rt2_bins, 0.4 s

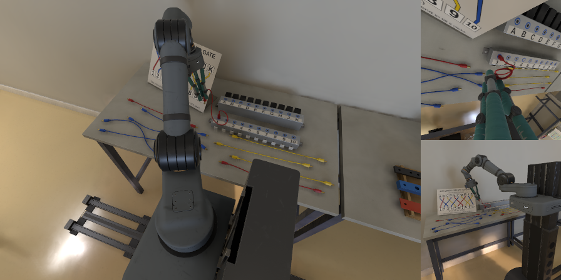R 219 -537 163, -31 11 -94, -53 -84 7, 18. Base. Camera -36 101 801, 19 -54 -82, -95 -32 0

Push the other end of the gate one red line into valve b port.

0 101 91 128 85 124 91 255 128 128 128
